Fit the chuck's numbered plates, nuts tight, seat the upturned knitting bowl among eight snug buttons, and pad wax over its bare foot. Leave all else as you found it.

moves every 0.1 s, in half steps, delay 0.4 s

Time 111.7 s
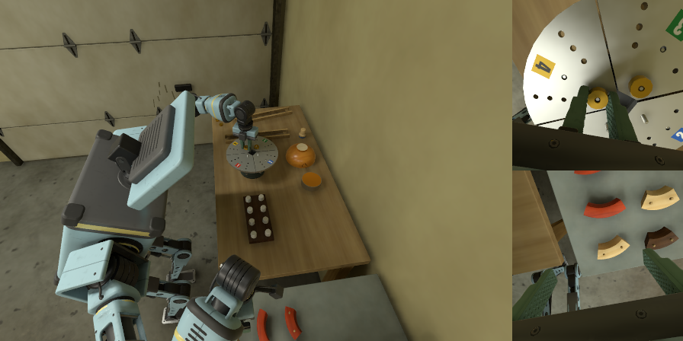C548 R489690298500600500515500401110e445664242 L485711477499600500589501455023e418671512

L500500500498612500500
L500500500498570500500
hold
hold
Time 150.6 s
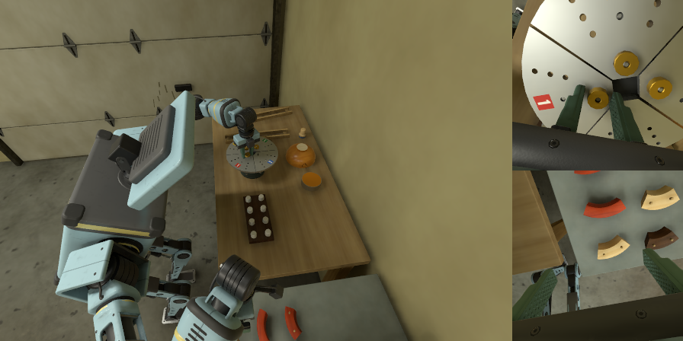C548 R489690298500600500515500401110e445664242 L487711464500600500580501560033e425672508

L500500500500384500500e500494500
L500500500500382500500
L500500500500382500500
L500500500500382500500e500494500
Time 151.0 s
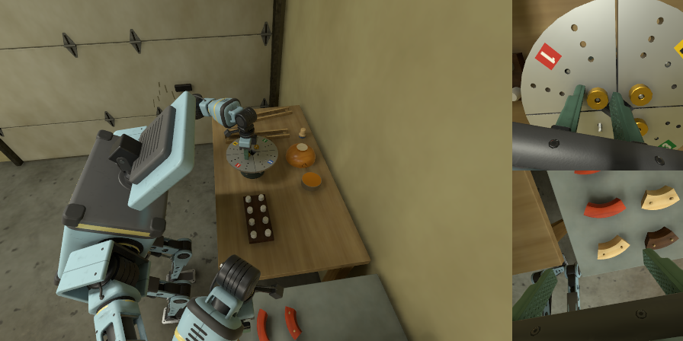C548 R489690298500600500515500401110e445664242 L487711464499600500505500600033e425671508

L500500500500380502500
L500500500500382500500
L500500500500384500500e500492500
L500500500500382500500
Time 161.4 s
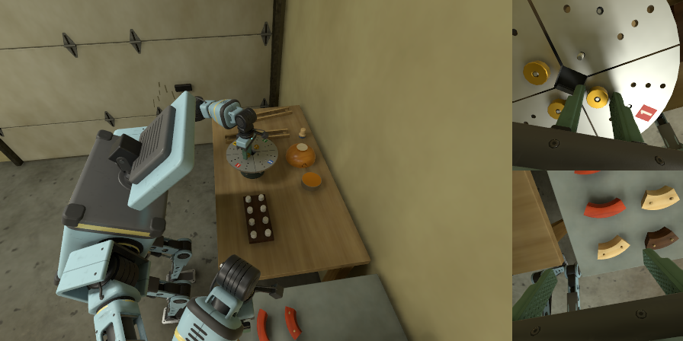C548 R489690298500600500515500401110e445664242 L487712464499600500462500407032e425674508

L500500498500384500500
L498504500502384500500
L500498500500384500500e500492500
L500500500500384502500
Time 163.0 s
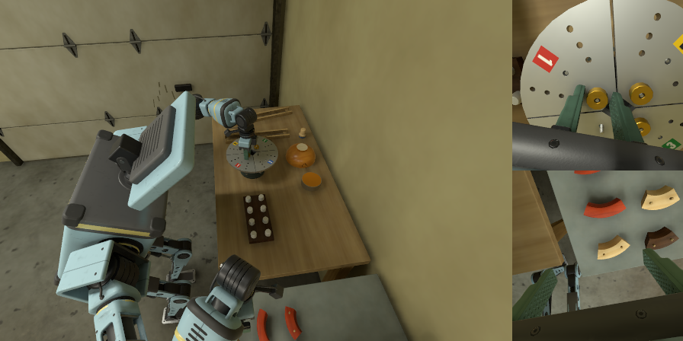C548 R489690298500600500515500401110e445664242 L487712464499600499510501600032e425671508

L500500500500478500500
L500500500500540500500
L500500500500588500500
L500500500500608498500e502500498
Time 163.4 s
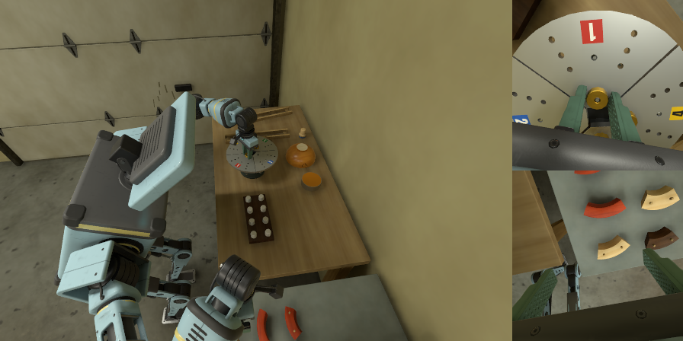C548 R490690298500600500515500401110e445664242 L487712464499600499435500576025e425671508

L500500500500610498500
L500500500500612500500
L500500500500612500500e500500500
L500500500500610500500
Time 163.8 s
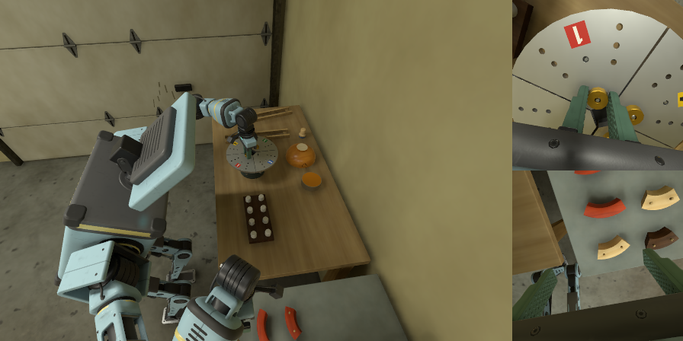C548 R490690298500600500515500401110e445665242 L487712464499600500468500595024e425671508

L500500500500612500500
L500500500500612500500
L500500500498612500500e500500500
L500500500498612500500
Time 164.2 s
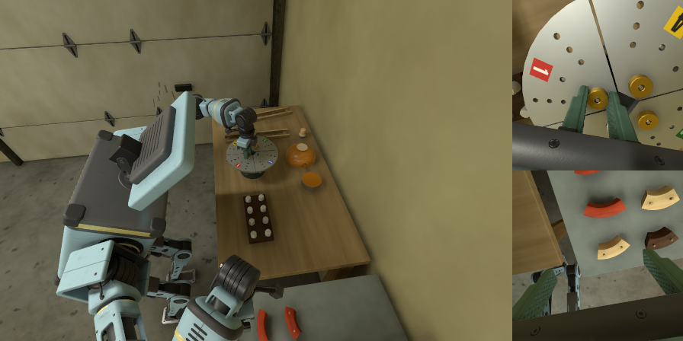C548 R490690298500600500515500401110e445664242 L487712464499600500549501587024e425671508

L498500500500612500500
L498500500500612498500e500502500
L498500500500612498500
L498500500500612500500
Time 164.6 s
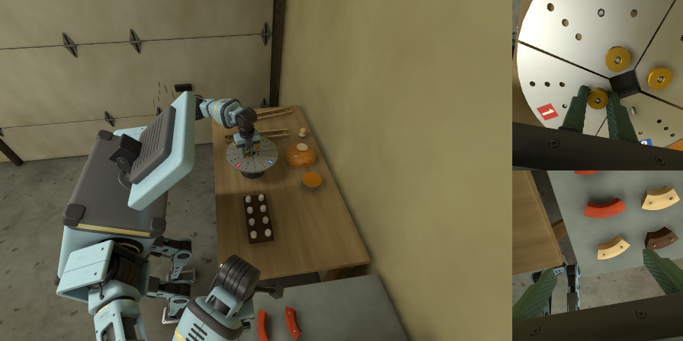C548 R489690298500600500515500401110e445664242 L487712464499600499597501522024e425672508

L498500500500608500500e500500500
L498500500500584500500
L500500502500556500500
L500500502500534500500
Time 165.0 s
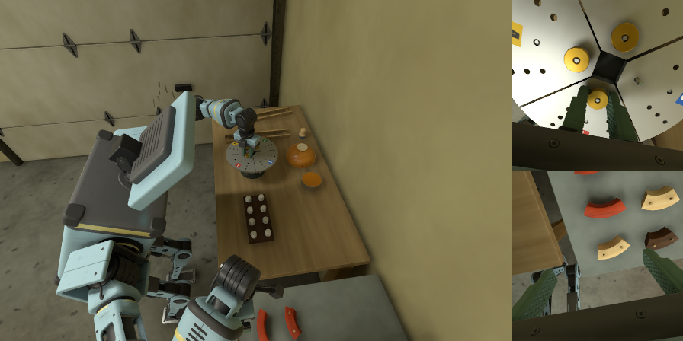C548 R490690298500600500515500401110e445664242 L487712464499600500582501443024e425672508

L500500502500518500500
L500500500500508500500
hold
hold
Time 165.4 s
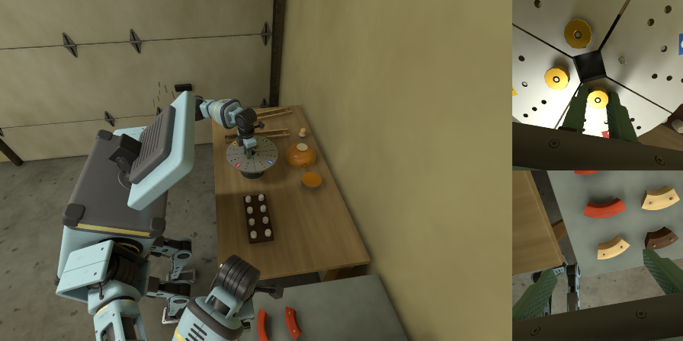C548 R489690298500600500515500401110e445664242 L487712464499600500540500409024e425673508

L498500500500530500500
L498500502500556500500
L500500502500558500500
L500500502500546500500e500498500
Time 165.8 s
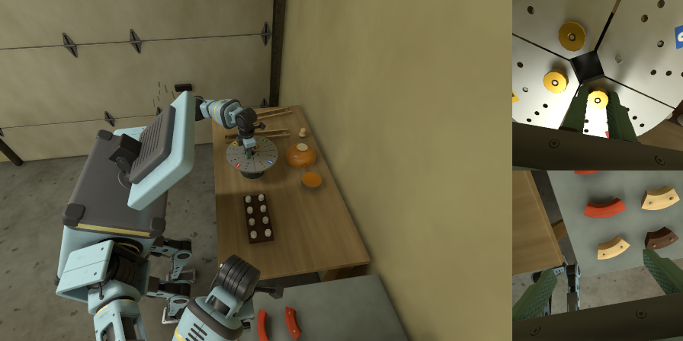C548 R489690298500600500515500401110e445664242 L487712464499600500536500407023e425673508

L500500500500532500500
L500500500500520500500
hold
L500500500500504500500
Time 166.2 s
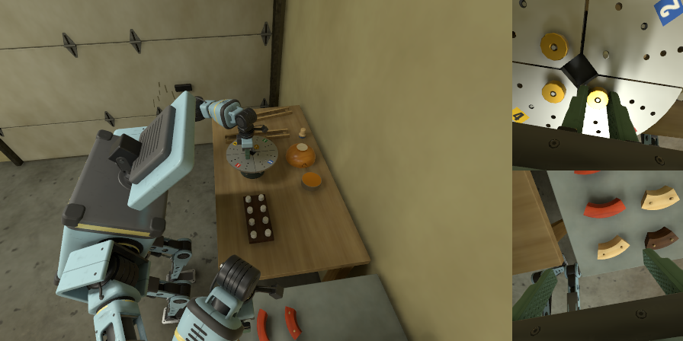C548 R490690298500600500515500401110e445664242 L487712464499600500504500400025e425674508

hold
hold
L500500500500500500515
hold
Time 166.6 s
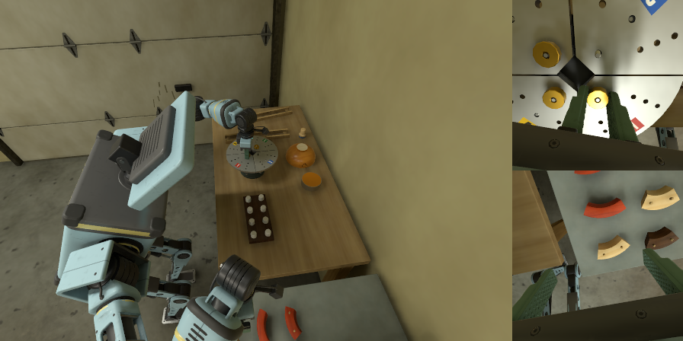C548 R489690298500600500515500401110e445664242 L487712464499600500492500400024e425673508

hold
hold
hold
hold
L497478504500498500500
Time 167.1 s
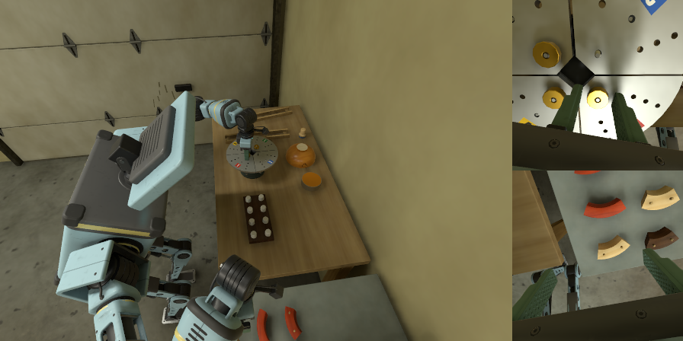C548 R489690298500600500515500401110e445664242 L487712464499600500492500400039e425673508

L494456513500492500500
L479460543500472500500
L465478571500450500503e438490533
L456492590500440500500
L455498594500438500500
L455502594500436500500
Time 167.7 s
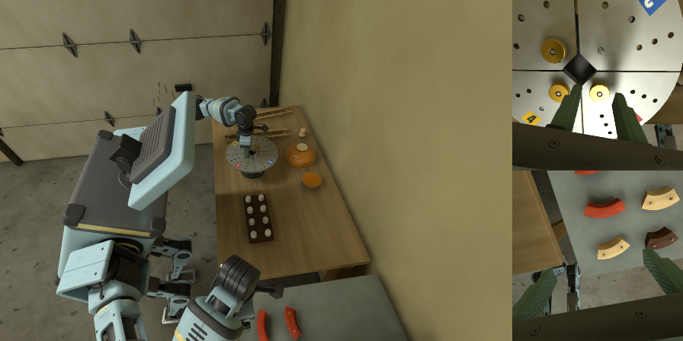C548 R490690298500600500515500401110e445664242 L487707465499600500494500400039e425672508

L455500592500436500500
L455500594500436500500
L455502596500436500500
L455508594500436500500
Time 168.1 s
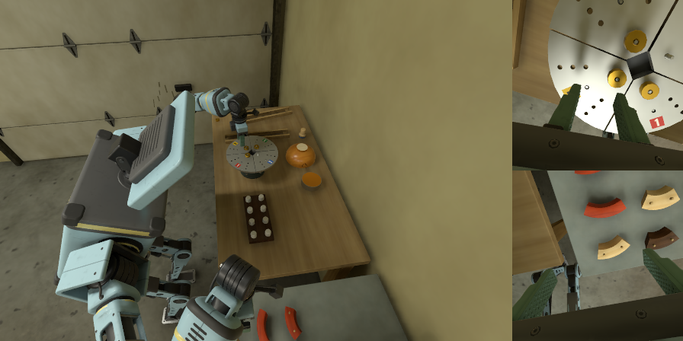C548 R489690299500600500515500401110e445664242 L478704483499600499535500406042e411671515

L455512592502436500500
L456520590502436500500
L456528590500438500500
L456532590500438500500
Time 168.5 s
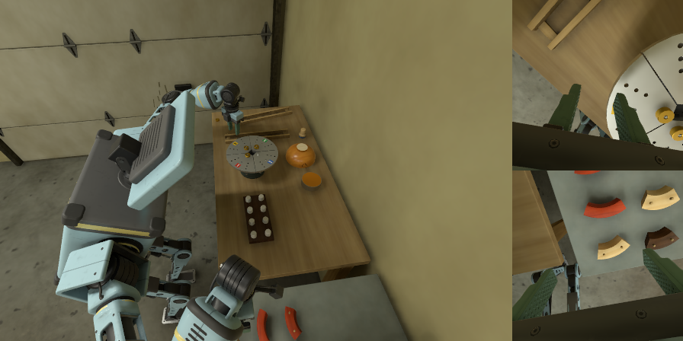C548 R489690298500600500515500401110e445664242 L468705504500600499575499434042e396672519

L458534589500438502500
L458534589500436502500
L458534587502436500500
L458534587502438500500
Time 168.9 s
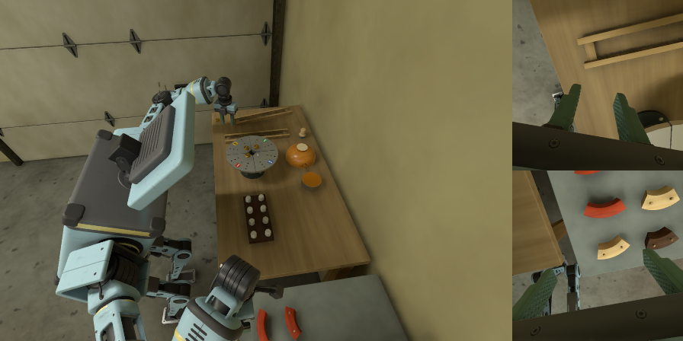C548 R489690298500600500515500401110e445664242 L459709524501600499597499477042e383674520

L456536588500438500500
L458536589500436500500
L458536589502436500500
L461536583502440500500
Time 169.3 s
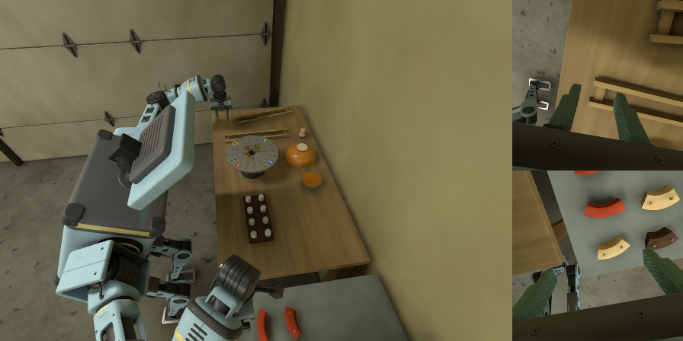C548 R490690298500600500515500401110e445664242 L450716543500600499597500525042e377674520

L464540573500444500500
L476542553500458500500
L487540530502476500500
L496524512502490500500
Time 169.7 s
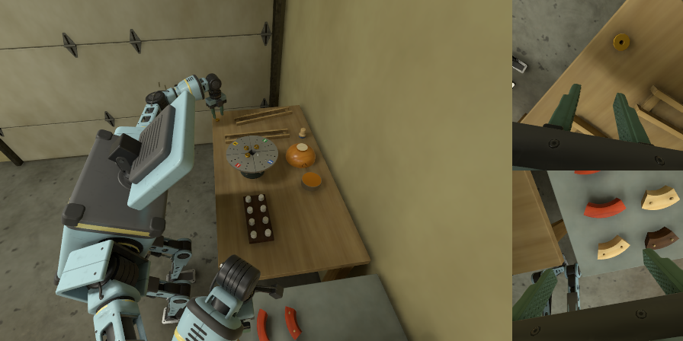C548 R489690298500600500515500401110e445664242 L440724563500600499574501567042e376675520

L498508502
L500500500
hold
L502502500
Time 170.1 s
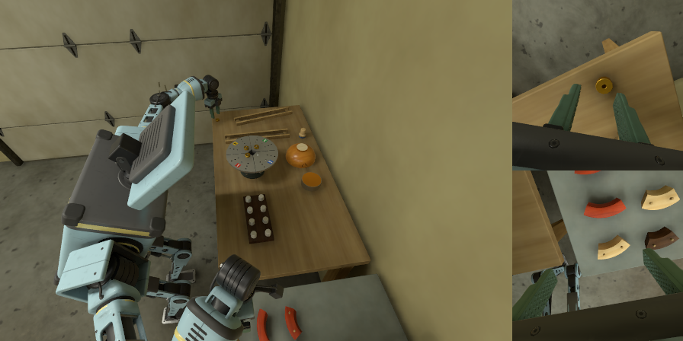C548 R489690299500600500515500401110e445664242 L435733575500600499549501587042e380676520

L506516503
L509530507
L509536507
L506534503
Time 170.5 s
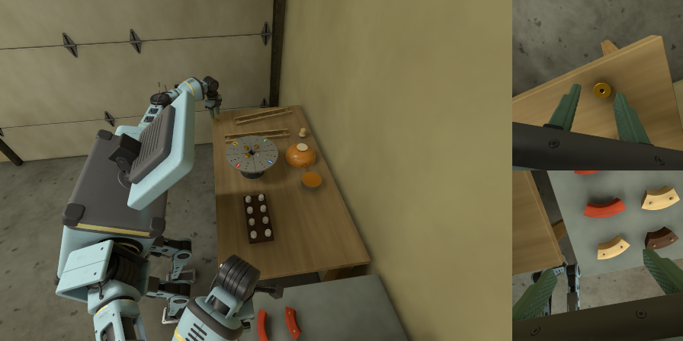C548 R489690298500600500515500401110e445664242 L434734575500600500548500588042e380677520

L502530500
L500522500
L500512500
hold
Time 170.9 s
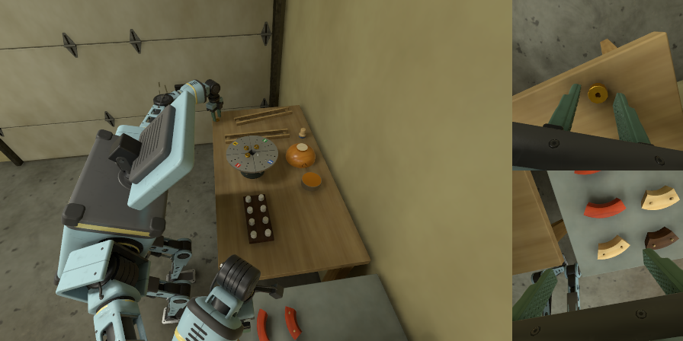C548 R490690298500600500515500401110e445664242 L436740576500600500549500587042e383678520

hold
hold
L500502500500500500495
L502500500500500500460
L502500500500500500460
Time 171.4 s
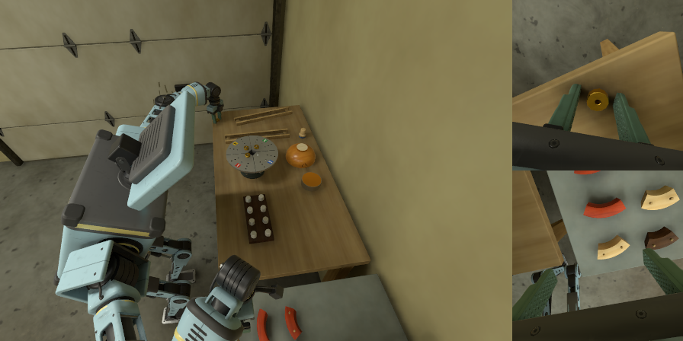C548 R489690298500600500515500401110e445664242 L436744576500600500548500587042e384679520

hold
L500500500
hold
hold
L501476496500498500500
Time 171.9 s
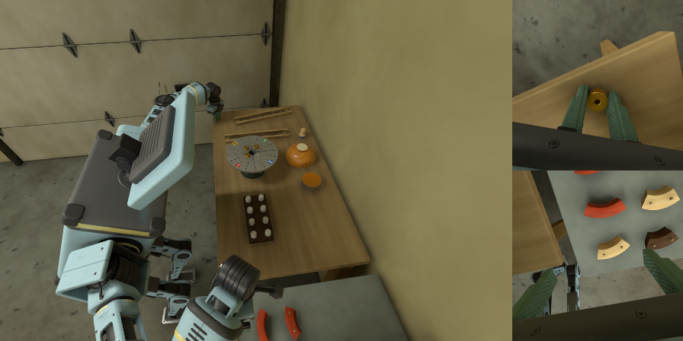C548 R489690298500600500515500401110e445664242 L436744576500600500548500588025e384679520

L506452489500492500500
L520442465500470500500
L536444437500450500500
L546450422500440500500
L549454417500438500500
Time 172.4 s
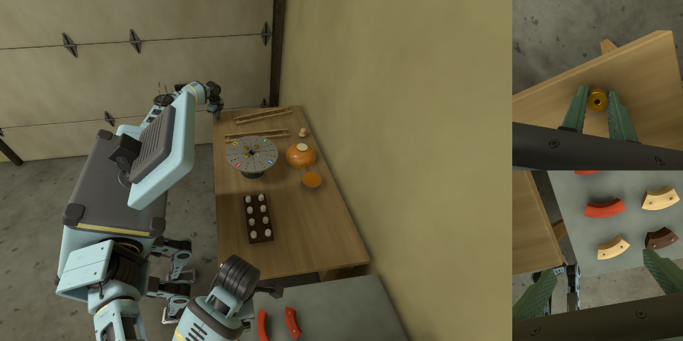C548 R490690299500600500515500401110e445664242 L437740576500600500547500588024e384679520

L550456413498438500500
L550456413498438498500
L552456413498436498500
L552458413498436500500
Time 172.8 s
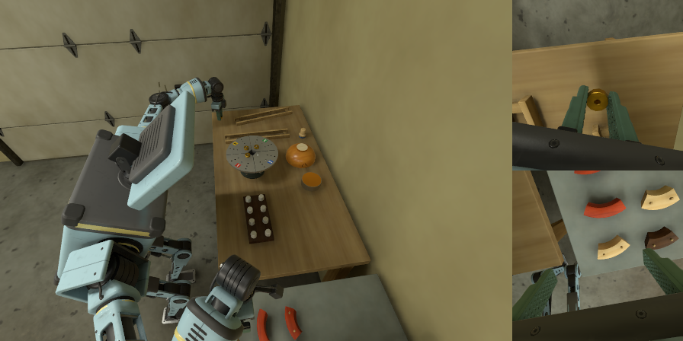C548 R489690298500600500515500401110e445664242 L445729562500600501512499599024e379676520

L552458415498436500500
L552458415500436500500e542498500
L550456413500436500500e549492497
L550458413498438500500
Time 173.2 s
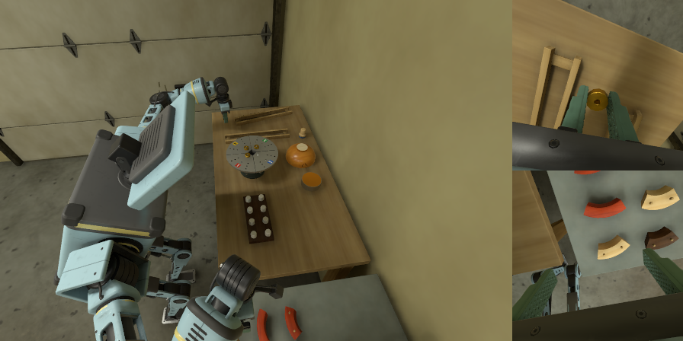C548 R489690298500600500515500401110e445664242 L455719543501600501466500594024e381675520

L552464411498438500500
L555472409498436500500
L555482407498436500500
L555490407500436500500
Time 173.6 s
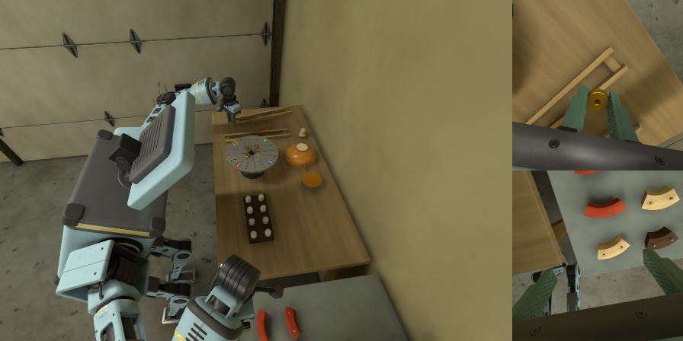C548 R489690298500600500515500401110e445664242 L466710524500600501427499568024e390675520

L555496407500436500500e570496476
L555498405498436500500e571490473
L555500405498438500500e567482470
L555502405500438500500e566484466
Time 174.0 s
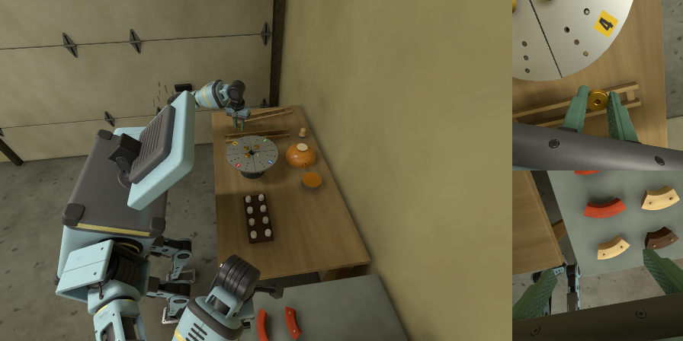C548 R490690298500600500515500401110e445664242 L478704504500600500404499528024e404675517

L555500409500438500500e565480461
L550506415498442500500e556480462
L538516435498456500500
L525522459500472498500
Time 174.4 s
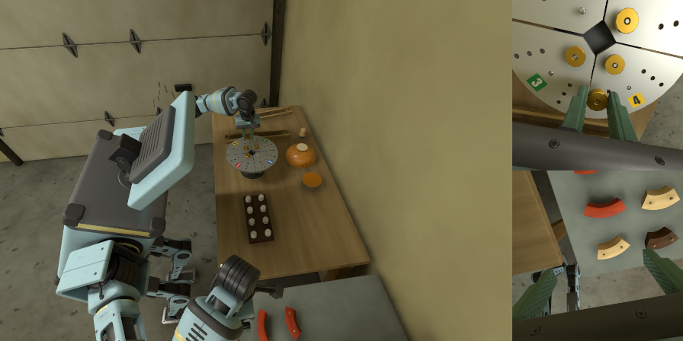C548 R489690298500600500515500401110e445664242 L489704484499600500402499481024e419673511

L511516481500486498500
hold
hold
hold
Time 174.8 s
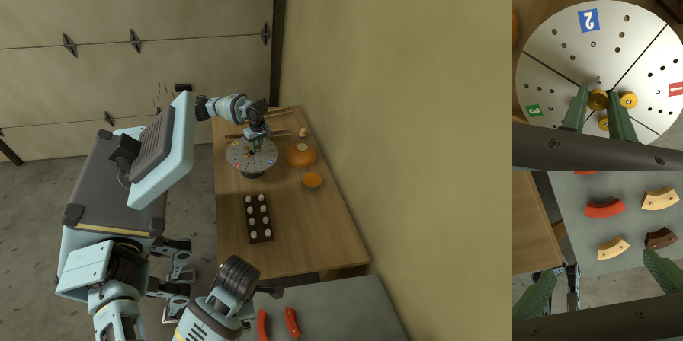C548 R490690298500600500515500401110e445664242 L499706468499600500415499447024e432669503

L500502500
L502506498
L502510498
L500510498
L500510500
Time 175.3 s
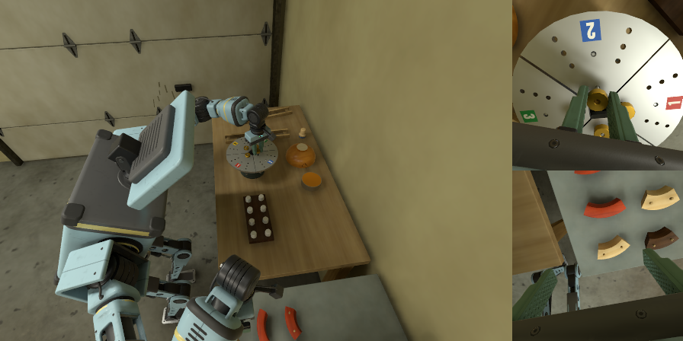C548 R489690298500600500515500401110e445664242 L500708466500600500417500444024e433670502

L500512500
L500512500
L500510500
L500508500
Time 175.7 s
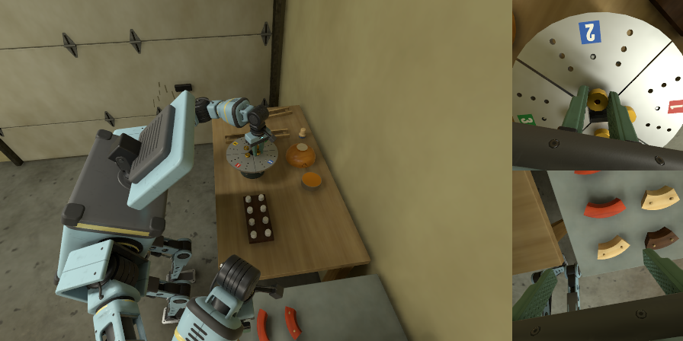C548 R490690298500600500515500401110e445664242 L500710466500600500417500444024e433671502

hold
hold
L498506500500548500500
L498504500500596500500e495500503
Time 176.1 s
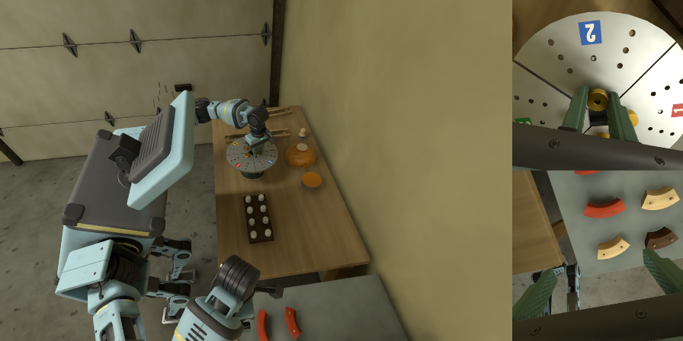C548 R489690298500600500515500401110e445664242 L500711466500600500417500444024e433672502

L498502500500616500500
L498502500500616500500
L498502500500616500500e498500502
L498502500500616498500
L498502500498616500500
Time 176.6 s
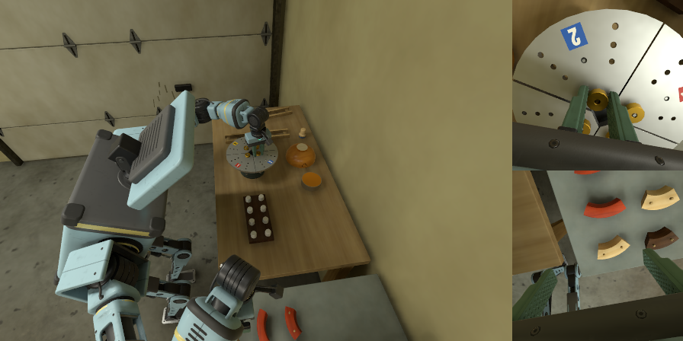C548 R490690298500600500515500401110e445664242 L500711466500600500403500475024e433672502

L498502500498616500500e498500502
L498502500500618500500
L498502502500616498500
L498502502498616500500
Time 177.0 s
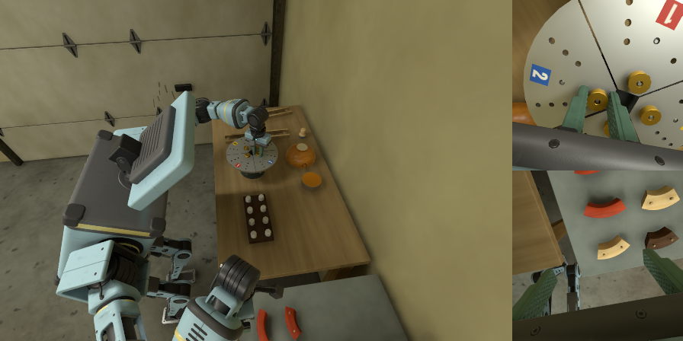C548 R489690298500600500515500401110e445664242 L500711466500600500418500558024e433672502

L498502502500616500500e498500502
L498502502500616500500
L498502502500616500500
L498502502500616500500e500500500
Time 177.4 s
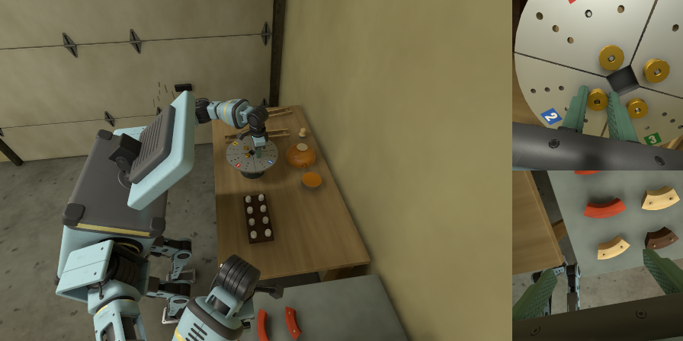C548 R490690298500600500515500401110e445664242 L500711466500600500491500600024e433673503

L500502502500616500500
L500502502500616500500
L500502502500618500500e500500500
L500502500500616498500
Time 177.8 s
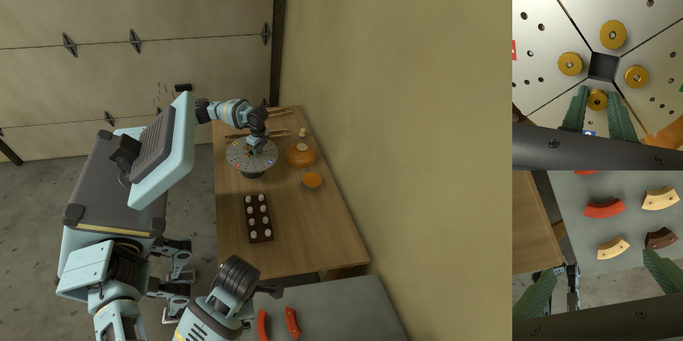C548 R490690298500600500515500401110e445664242 L500711466500600499570501572024e433673503

L500502500500616498500
L500502500500616500500e500500500
L500502500500616500500
L500502500500616498500
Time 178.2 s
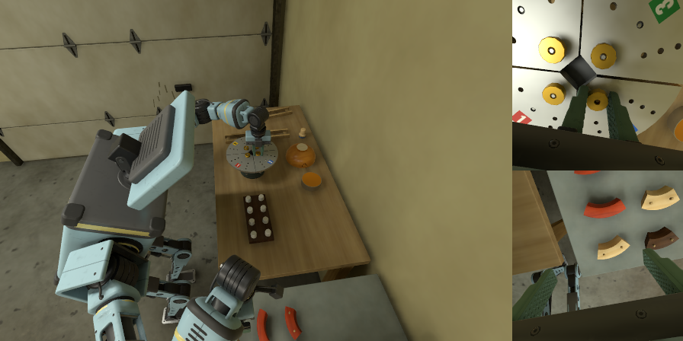C548 R490690298500600500515500401110e445664242 L500712466499600499600501493024e433673502

L500502500498614498500e498500502
L500502500498616500500
L500502500500606500500
L500502500500568500500
